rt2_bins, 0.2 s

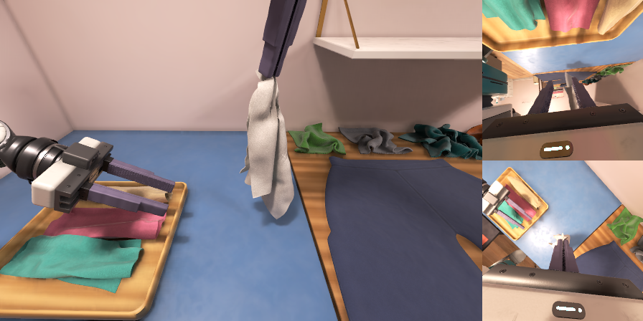R 484 13 346, 19 20 -96, 70 -72 -1, 3. L 399 193 130, 17 -86 -49, 98 20 0, 49. Base. Head 8 36. Camera 157 12 406, 80 11 -59, 14 -99 0

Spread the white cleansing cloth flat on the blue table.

0 128 129 128 127 126 137 248 128 124 127 125 126 128 158 128 128 128 128 128
